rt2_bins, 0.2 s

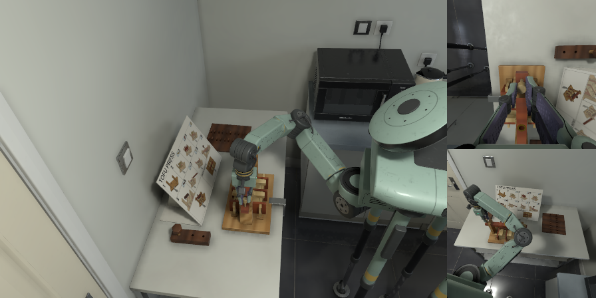R 610 113 222, 0 0 -100, 99 17 0, 15. Base. Camera 368 864 1227, 28 -67 -69, -94 -32 -7

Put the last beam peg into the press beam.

0 128 128 120 128 128 128 238 128 128 128
